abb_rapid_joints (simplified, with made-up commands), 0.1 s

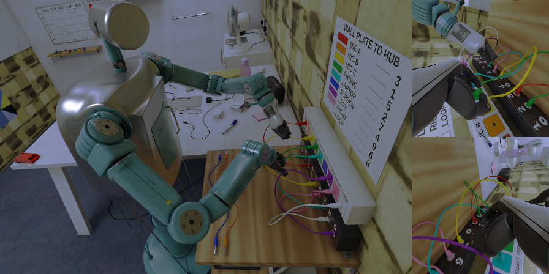R joints 51 29 -59 97 46 -52 -50, 553 -66 128, 64 -8 -76, -1 99 -12, 8, tips 18 31 106, 18 64 108, 6 43 74. L joints 58 22 -52 95 49 -64 -51, 579 46 207, 64 9 -76, 0 99 12, 7, tips 17 -31 106, 18 -63 108, 6 -43 74. Torso joints 354. Base. Camera 408 -686 778, -15 78 -60, 99 8 -15
T_ROB_R: MoveAbsJ [51.4,29.3,-59.5,97.3,45.6,-51.9,-49.8], v10, fine, tool0;
T_ROB_R: g_MoveTo 7.6;
T_ROB_R: Set_thumb [17.7,31.0,106.1];
T_ROB_R: Set_index [17.6,63.8,108.1];
T_ROB_R: Set_middle [6.1,43.4,74.1];
T_ROB_L: MoveAbsJ [58.1,22.3,-52.2,95.0,48.5,-64.3,-51.3], v10, fine, tool0;
T_ROB_L: g_MoveTo 7.4;
T_ROB_L: Set_thumb [17.3,-31.0,106.4];
T_ROB_L: Set_index [17.9,-63.3,108.2];
T_ROB_L: Set_middle [6.4,-43.4,74.0];
Set_torso [354.4];
Set_base [0.0,0.0,0.0];

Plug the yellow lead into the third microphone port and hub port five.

T_ROB_R: MoveAbsJ [51.7,32.9,-58.0,108.5,44.9,-58.7,-43.8], v500, fine, tool0;
T_ROB_R: Set_thumb [17.7,30.7,106.4];
T_ROB_R: Set_index [17.2,63.5,108.0];
T_ROB_R: Set_middle [6.1,43.6,74.5];
T_ROB_L: MoveAbsJ [56.7,24.9,-51.8,101.9,47.6,-66.9,-47.8], v300, fine, tool0;
T_ROB_L: g_MoveTo 7.1;
T_ROB_L: Set_thumb [17.0,-30.4,106.8];
T_ROB_L: Set_index [18.0,-63.3,108.1];
T_ROB_L: Set_middle [6.1,-43.5,73.4];
Set_base [0.1,0.0,0.0];
